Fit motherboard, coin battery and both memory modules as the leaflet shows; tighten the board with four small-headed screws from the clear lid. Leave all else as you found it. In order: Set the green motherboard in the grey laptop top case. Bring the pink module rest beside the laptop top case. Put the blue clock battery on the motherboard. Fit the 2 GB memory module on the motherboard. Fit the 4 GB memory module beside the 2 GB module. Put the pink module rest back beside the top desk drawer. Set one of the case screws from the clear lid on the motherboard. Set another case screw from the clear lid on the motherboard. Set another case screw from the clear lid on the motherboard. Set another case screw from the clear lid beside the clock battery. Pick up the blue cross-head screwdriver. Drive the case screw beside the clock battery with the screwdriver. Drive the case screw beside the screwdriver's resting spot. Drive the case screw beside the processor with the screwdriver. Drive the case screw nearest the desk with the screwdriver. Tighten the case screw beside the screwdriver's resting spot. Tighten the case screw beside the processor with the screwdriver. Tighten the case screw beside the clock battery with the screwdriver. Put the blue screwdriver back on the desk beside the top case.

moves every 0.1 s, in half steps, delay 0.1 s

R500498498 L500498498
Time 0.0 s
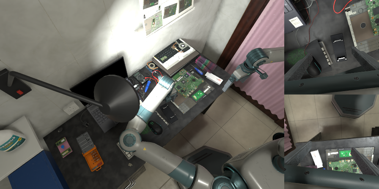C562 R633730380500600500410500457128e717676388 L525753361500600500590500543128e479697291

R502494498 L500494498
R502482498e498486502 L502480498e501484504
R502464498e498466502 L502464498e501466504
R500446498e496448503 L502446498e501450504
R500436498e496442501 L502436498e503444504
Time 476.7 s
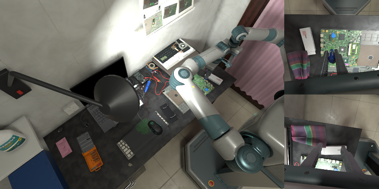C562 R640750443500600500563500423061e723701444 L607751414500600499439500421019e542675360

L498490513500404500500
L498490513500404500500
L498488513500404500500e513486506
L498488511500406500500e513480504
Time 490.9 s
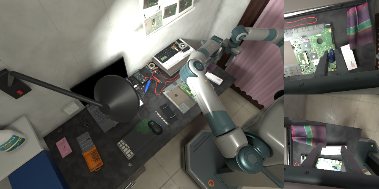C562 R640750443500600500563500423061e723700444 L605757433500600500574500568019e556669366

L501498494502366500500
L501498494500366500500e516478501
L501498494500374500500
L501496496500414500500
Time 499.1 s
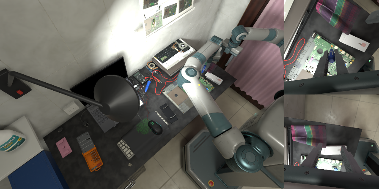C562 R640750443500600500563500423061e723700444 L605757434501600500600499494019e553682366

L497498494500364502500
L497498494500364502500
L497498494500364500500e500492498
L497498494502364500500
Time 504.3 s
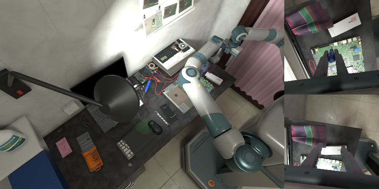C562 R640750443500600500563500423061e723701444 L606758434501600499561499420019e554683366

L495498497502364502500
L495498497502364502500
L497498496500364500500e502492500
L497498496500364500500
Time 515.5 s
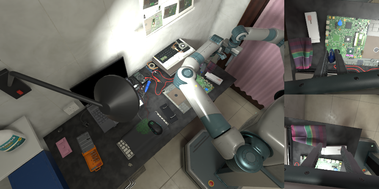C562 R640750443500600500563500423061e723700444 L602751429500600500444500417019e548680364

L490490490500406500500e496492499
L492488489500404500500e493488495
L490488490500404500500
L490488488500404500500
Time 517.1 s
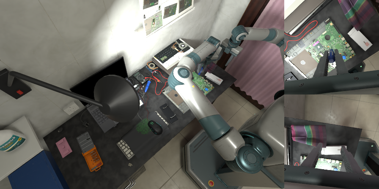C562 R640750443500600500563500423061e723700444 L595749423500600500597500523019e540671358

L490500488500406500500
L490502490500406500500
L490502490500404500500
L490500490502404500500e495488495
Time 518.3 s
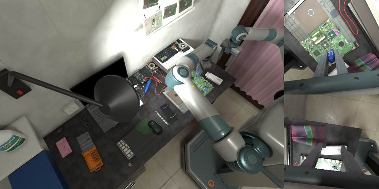C562 R640750443500600500563500423061e723701444 L590750419500600500483500599019e537665355

hold
hold
L502506500
L502514500
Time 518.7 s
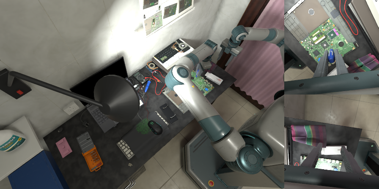C562 R640750443500600500563500423061e723701444 L590750419500600501482499598019e536665354

L504524501498500500500
L504530501
L504528501
L502522500
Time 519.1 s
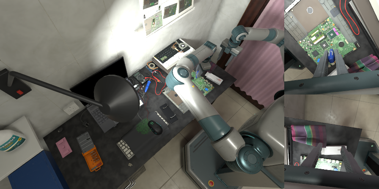C562 R640750443500600500563500423061e723701444 L591755420500600500482500598019e537667356

L500514498
L500510498
L500508498
hold
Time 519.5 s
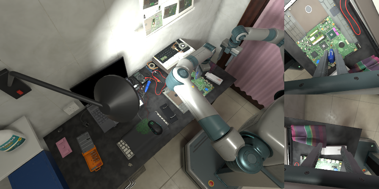C562 R640750443500600500563500423061e723701444 L591758420500600500482500598019e538670356

L500502498
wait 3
L499502496
hold
hold
L500492498
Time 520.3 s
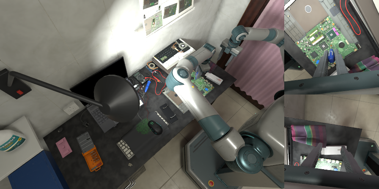C562 R640750443500600500563500423061e723701444 L591758420500600500482500598019e538670357

L500484498
L500484498
L499488496
L497494492
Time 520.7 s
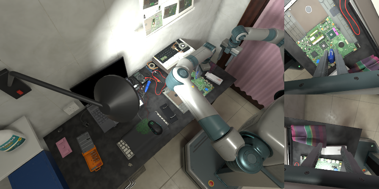C562 R640750444500600500563500423061e723701444 L591757420500600500482500598019e538670356

L492496491
L493500493
L495502495
L499502496
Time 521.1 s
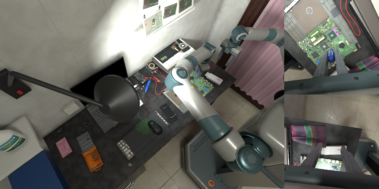C562 R640750443500600500563500423061e723701444 L590756419500600500482500598019e537669356

hold
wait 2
L500494498
L502494498
hold
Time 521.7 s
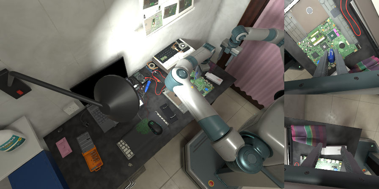C562 R640750443500600500563500423061e723701444 L590757419500600500482500598019e536670356

L501500496
L499502496
Le502500502
hold
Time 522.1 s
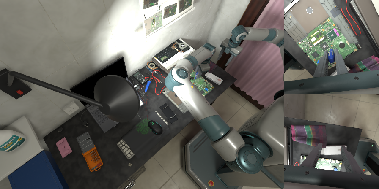C562 R640750443500600500563500423061e723701444 L590757419500600500482500598019e537670356

hold
hold
L500500498
L500502498
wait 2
L500496498
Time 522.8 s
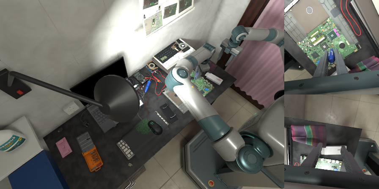C562 R640750443500600500563500423061e723700444 L590757419500600500482500598019e537669356

L500494498
L500492498
hold
L500498498
hold
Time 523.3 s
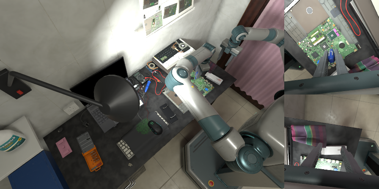C562 R640750443500600500563500423061e723700444 L590756419500600500482500598019e537669356

L500502498
hold
hold
hold
L501500496
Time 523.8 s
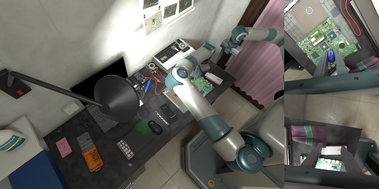C562 R640750443500600500563500423061e723700444 L590757419500600500482500598019e537669356

L501502496
hold
L500500498
hold
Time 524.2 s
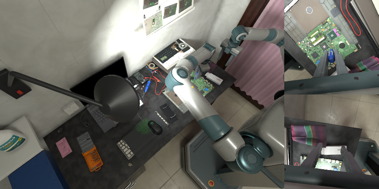C562 R640750443500600500563500423061e723700444 L590757419500600500482500598019e537669356

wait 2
L499502496
L499502496500502500500
L499504496500516500500
L498504498500530500500
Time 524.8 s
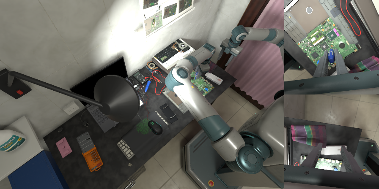C562 R640750443500600500563500423061e723700444 L590757419500600500482500598019e537669356

L498504498500540500500
L498504498500542500500
L500504498500544500500
L500504498500544500500e503510504
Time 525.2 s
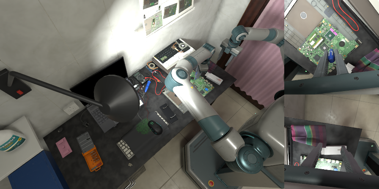C562 R640750443500600500563500423061e723700444 L590757419500600500503500600019e536671356

L500504498500544500500
L500504498500544500500
L498504498500544500500
L498504498500544500500
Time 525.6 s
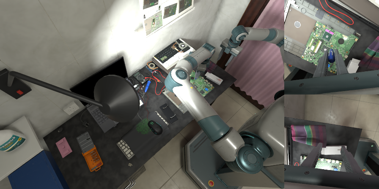C562 R640750443500600500563500423061e723700444 L590757419500600500530500595019e536671356

L498504498500544500500
L500504498500544500500e502506502
L500504498500544500500
L500504498500544500500
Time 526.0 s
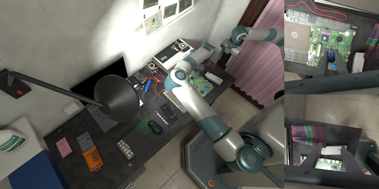C562 R640750443500600500563500423061e723701444 L590757420500600500554500584019e536673356

L500504498500544500500
L500504498500544500500
L500504498500544500500
L500504498500546500500
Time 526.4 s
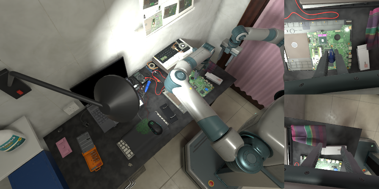C562 R640750443500600500563500423061e723701444 L590757420500600500575500566019e536674356

L500504498500560500500e503512504
L500506498500578500500
L500504500500590500500
L500504500500594500500e505512505
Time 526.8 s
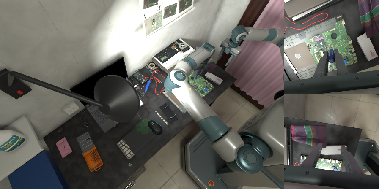C562 R640750443500600500563500423061e723701444 L590757420500600500594500535019e536675356

L500504500500594500500
L502504498502594500500
L502504498502594502500
L502504498502594500500e502508502
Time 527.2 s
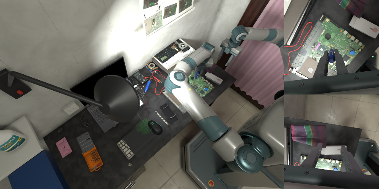C562 R640750443500600500563500423061e723700444 L591757420501600499598499478019e536676356

L500504498502594500500
L500504498502594500500
L502504498502594500500
L502504498502594500500
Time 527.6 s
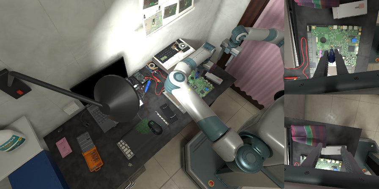C562 R640750443500600500563500423061e723701444 L591757420500600499569499428019e536678356

L502504498502594500500e503510504
L502504498502594500500
L502504498502594500500
L502504498502594500500
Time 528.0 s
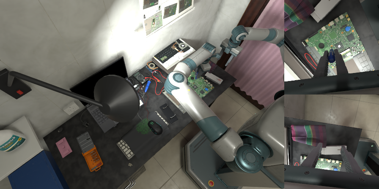C562 R640750443500600500563500423061e723700444 L591757420500600499518499402019e536679356

L500504498502594500500e498510498
L500504498502594500500
L499504496502594498500
L499504496502594498500e498510500
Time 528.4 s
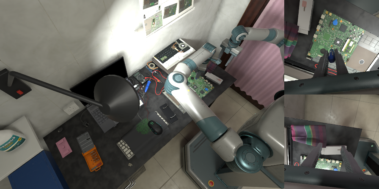C562 R640750443500600500563500423061e723701444 L591757419500600499461499408019e536680356

L499504496502594498500
L499504496502594500500
L499504496502596500500
L500504498502596498500e495508497
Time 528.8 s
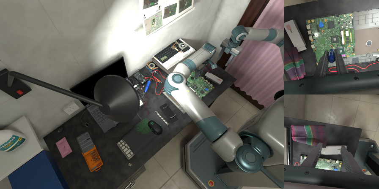C562 R640750443500600500563500423061e723700444 L591757419500600499417499444019e535681356

L500504498500594498500
L500504498500594498500
L500504498502594498500
L497504496502590498500
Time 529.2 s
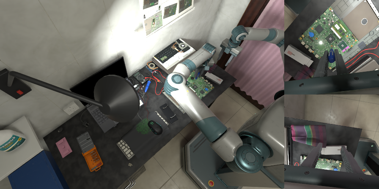C562 R640750443500600500563500423061e723701444 L591757419499600499400499500019e535681356

L499504496502562498500
hold
hold
hold
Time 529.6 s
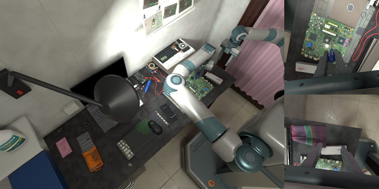C562 R640750443500600500563500423061e723701444 L591757419500600500408500540019e534683356

L500504498
hold
L500498498
L500494498500494500500e505494503
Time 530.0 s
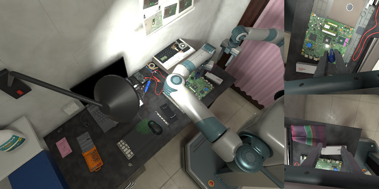C562 R640750443500600500563500423061e723701444 L591757419500600500409500540019e534683356

L502492498500454500500e502488500
L502492498500410500500e507490505
L502494498502378500500e505492503
L502496500502368500500
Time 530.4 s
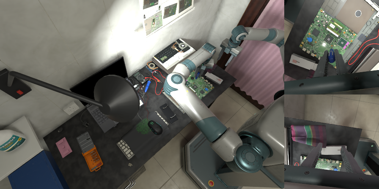C562 R640750444500600500563500423061e723701444 L591757419500600500400500507019e534681356

L502498500500366500500
L502498500500366500500e507498505
L502498500500366500500
L500498500500366502500e507490503
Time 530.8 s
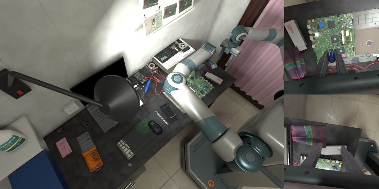C562 R640750444500600500563500423061e723701444 L591757419500600500428500431019e535680356

L500498500500366500500
L498498502500366500500
L498498502500364500500e504492501
L498498500500364500500
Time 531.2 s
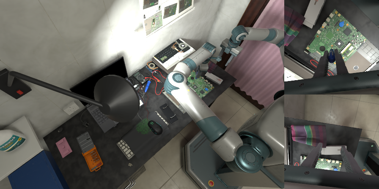C562 R640750443500600500563500423061e723701444 L591757420500600500504500400019e535679356

L498498498500366502500
L498498498500366500500e505494503
L496498499500366500500
L495498497500366500500e502488500
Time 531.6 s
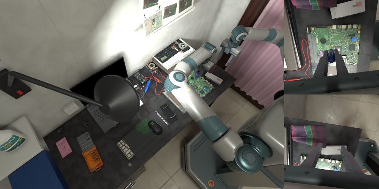C562 R640750443500600500563500423061e723701444 L591757420500600500577500436019e536677356

L495498497500366500500
L497496494500366500500
L497496494500364500500e504486501
L497498494500364500500
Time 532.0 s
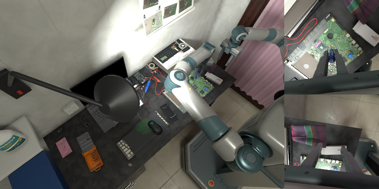C562 R640750443500600500563500423061e723701444 L590757420500600500599500515019e536675356

L499498494500366500500
L501498494500366500500e504484499
L499498494500366500500
L499498494500366502500
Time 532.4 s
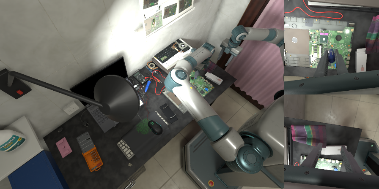C562 R640750443500600500563500423061e723701444 L590757420500600500555500584019e536672356

L501498494500366500500e509482503
L503498493502372500500
L501496496502412500500
L501498496500456500500
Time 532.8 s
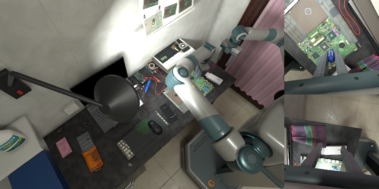C562 R640750443500600500563500423061e723701444 L590757419500600500477500597019e537667356

hold
hold
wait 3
L499500496
hold
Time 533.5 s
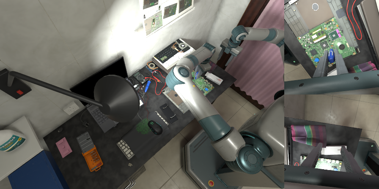C562 R640750443500600500563500423061e723701444 L590757419500600500467500594019e537667356

hold
hold
L502496498
L502494498
L500494498
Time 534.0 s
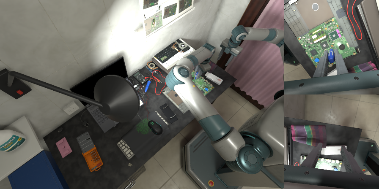C562 R640750443500600500563500423061e723701444 L590757419500600500467500594019e537667356

hold
L500500498
L500502498
hold
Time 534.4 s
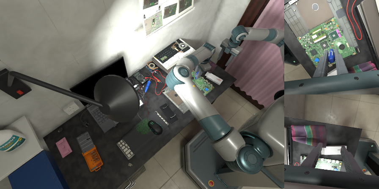C562 R640750443500600500563500423061e723701444 L590757419500600500467500594019e537667356

hold
hold
L500500498
L500502498
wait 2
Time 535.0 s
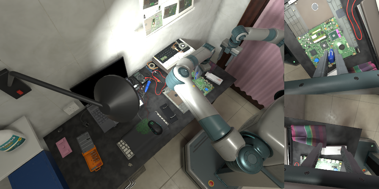C562 R640750443500600500563500423061e723701444 L590757419500600500467500594019e537667356

L499500496
L499502496502508500500
L500502498502548500500
L500504498500592500500e498520502
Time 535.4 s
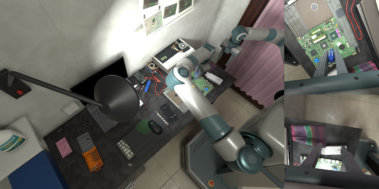C562 R640750443500600500563500423061e723701444 L590757419500600500470500595019e537667356

L498504500500624500500
L498502500500634500500
L498502500500636500500e499524504
L500502502500638500500
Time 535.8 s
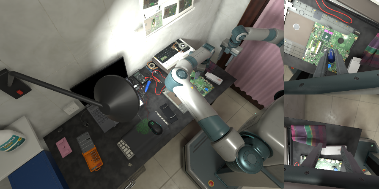C562 R640750443500600500563500423061e723701444 L590757419500600500542500591019e536671356

L500502502500638500500
L500502502500638500500e500520502
L500502500502636500500
L502502500502636500500
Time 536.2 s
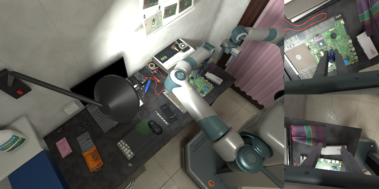C562 R640750443500600500563500423061e723701444 L590757420501600499596500528019e536674356

L502502500502638500500e500518502
L502502500502638500500
L502502500502638500500
L504502497502636500500e503516504
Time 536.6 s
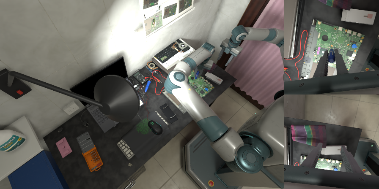C562 R640750443500600500563500423061e723701444 L591757420501600499584499446019e536676356

L504502497502636500500
L504502497502638500500e500510500
L502502498502638500500
L501502496502638500500
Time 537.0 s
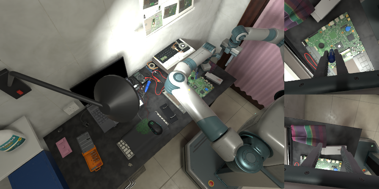C562 R640750443500600500563500423061e723701444 L591757420500600499515499401019e536678357

L501502496502638498500e498514500
L501502496502638498500
L499502496502636498500e498510500
L499502496502636498500
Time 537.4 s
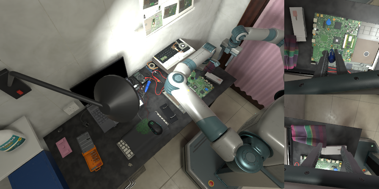C562 R640750443500600500563500423061e723700444 L591757419499600499436499423019e536680356

L499502496502638498500
L497502496502638498500e495508497
L497502496502634498500
L499502496502598500500
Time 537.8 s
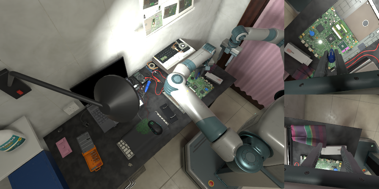C562 R640750443500600500563500423061e723700444 L591757419500600499400500498019e535681356

L500502498502554500500
hold
hold
hold
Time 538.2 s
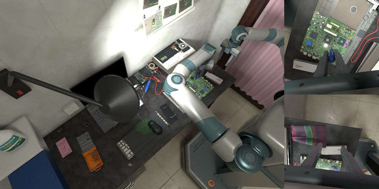C562 R640750443500600500563500423061e723701444 L591757419500600500405500531019e534682356

L502500498500452500500
L502498500500406500500e507496505
L504498499502372500500
L504498499502366500500
